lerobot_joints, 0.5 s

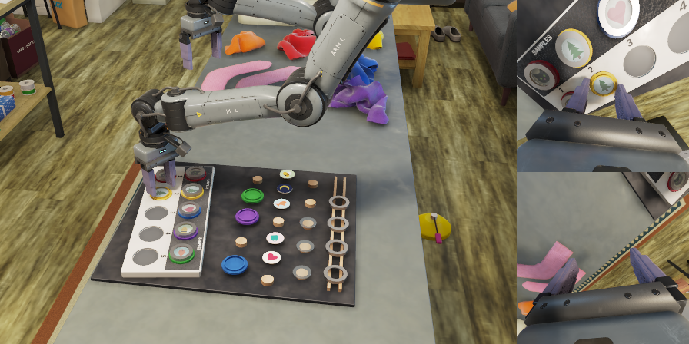R joints 15 4 -16 99 19 -114 32, 491 -188 238, 0 0 -100, 57 82 0, 94. L joints 20 -3 -10 61 -7 -81 -20, 527 152 52, 0 0 -100, 60 80 0, 47. Torso joints 712. Base. Camera 120 1257 859, 13 -82 -56, -99 -15 -1
{"right_j1.pos": 15.0, "right_j2.pos": 3.9, "right_j3.pos": -15.6, "right_j4.pos": 99.1, "right_j5.pos": 19.2, "right_j6.pos": -113.8, "right_j7.pos": 31.5, "right_grip.pos": 100, "left_j1.pos": 19.7, "left_j2.pos": -2.6, "left_j3.pos": -10.5, "left_j4.pos": 61.3, "left_j5.pos": -6.9, "left_j6.pos": -81.1, "left_j7.pos": -19.5, "left_grip.pos": 51, "t1.pos": 712.2, "forward.pos": 0.0, "left.pos": 0.0, "turn_left.pos": 0.0}

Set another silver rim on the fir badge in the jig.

{"right_j1.pos": 15.0, "right_j2.pos": 3.9, "right_j3.pos": -15.6, "right_j4.pos": 99.1, "right_j5.pos": 19.2, "right_j6.pos": -113.8, "right_j7.pos": 31.5, "right_grip.pos": 100, "left_j1.pos": 3.0, "left_j2.pos": -0.5, "left_j3.pos": -12.9, "left_j4.pos": 85.9, "left_j5.pos": -7.1, "left_j6.pos": -89.0, "left_j7.pos": -17.1, "left_grip.pos": 64, "t1.pos": 712.1, "forward.pos": 0.0, "left.pos": 0.1, "turn_left.pos": 0.0}
